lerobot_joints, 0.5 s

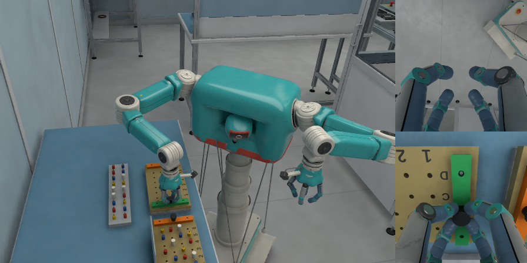R joints 85 38 -78 93 89 -84 79, 468 -100 61, 0 -1 -100, 99 -12 0, 17, tips 0 -14 123, 14 0 123, 0 16 123, -16 0 123. L joints 78 81 -50 108 -75 105 -42, 417 354 243, 1 0 -100, 0 -100 0, 32, tips 0 22 123, 22 0 123, 0 -23 124, -23 0 123. Torso joints 402. Base. Camera 1323 415 1045, -74 -36 -56, -46 89 4
{"right_j1.pos": 85.0, "right_j2.pos": 37.6, "right_j3.pos": -78.0, "right_j4.pos": 92.6, "right_j5.pos": 89.1, "right_j6.pos": -83.7, "right_j7.pos": 78.5, "right_grip.pos": 13, "right_thumb_x.pos": 0.0, "right_thumb_y.pos": -13.9, "right_thumb_z.pos": 123.3, "right_index_x.pos": 14.4, "right_index_y.pos": 0.0, "right_index_z.pos": 123.2, "right_middle_x.pos": 0.0, "right_middle_y.pos": 16.1, "right_middle_z.pos": 123.3, "right_ring_x.pos": -15.7, "right_ring_y.pos": 0.0, "right_ring_z.pos": 122.7, "left_j1.pos": 78.1, "left_j2.pos": 80.7, "left_j3.pos": -50.1, "left_j4.pos": 107.8, "left_j5.pos": -75.2, "left_j6.pos": 105.2, "left_j7.pos": -41.9, "left_grip.pos": 25, "left_thumb_x.pos": 0.0, "left_thumb_y.pos": 22.5, "left_thumb_z.pos": 123.0, "left_index_x.pos": 22.3, "left_index_y.pos": 0.0, "left_index_z.pos": 123.3, "left_middle_x.pos": 0.0, "left_middle_y.pos": -22.9, "left_middle_z.pos": 123.5, "left_ring_x.pos": -22.9, "left_ring_y.pos": 0.0, "left_ring_z.pos": 123.0, "t1.pos": 401.8, "forward.pos": 0.0, "left.pos": 0.0, "turn_left.pos": 0.0}

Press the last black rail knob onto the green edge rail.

{"right_j1.pos": 85.2, "right_j2.pos": 37.9, "right_j3.pos": -77.8, "right_j4.pos": 93.0, "right_j5.pos": 89.4, "right_j6.pos": -84.1, "right_j7.pos": 78.8, "right_grip.pos": 1, "right_thumb_x.pos": 0.5, "right_thumb_y.pos": -4.7, "right_thumb_z.pos": 118.8, "right_index_x.pos": 1.2, "right_index_y.pos": 1.0, "right_index_z.pos": 116.8, "right_middle_x.pos": 2.0, "right_middle_y.pos": 1.2, "right_middle_z.pos": 116.3, "right_ring_x.pos": -2.4, "right_ring_y.pos": 1.0, "right_ring_z.pos": 116.1, "left_j1.pos": 78.2, "left_j2.pos": 80.6, "left_j3.pos": -50.1, "left_j4.pos": 107.8, "left_j5.pos": -75.1, "left_j6.pos": 105.3, "left_j7.pos": -41.7, "left_grip.pos": 25, "left_thumb_x.pos": 0.0, "left_thumb_y.pos": 22.5, "left_thumb_z.pos": 123.0, "left_index_x.pos": 22.4, "left_index_y.pos": 0.0, "left_index_z.pos": 123.2, "left_middle_x.pos": 0.0, "left_middle_y.pos": -23.0, "left_middle_z.pos": 123.5, "left_ring_x.pos": -23.0, "left_ring_y.pos": 0.0, "left_ring_z.pos": 122.9, "t1.pos": 401.7, "forward.pos": 0.0, "left.pos": 0.0, "turn_left.pos": 0.0}
